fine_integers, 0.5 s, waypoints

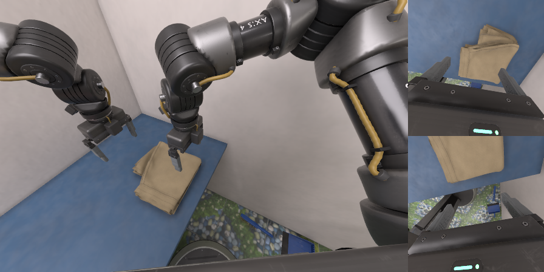R 401 23 275, -1 1 -100, 86 -51 -1, 110. L 453 258 276, 1 1 -100, 86 -51 1, 110. Base. Camera 130 -6 629, 70 -5 -72, -7 -100 0
40118,2305,27517,-27240,-15450,49,11000,45302,25791,27610,-27240,-15539,-310,11000,0,0,0

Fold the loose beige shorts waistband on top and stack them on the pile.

39211,2488,28123,-27244,-15460,65,11000,44062,26272,28143,-27228,-15529,-174,11000,2,0,-14
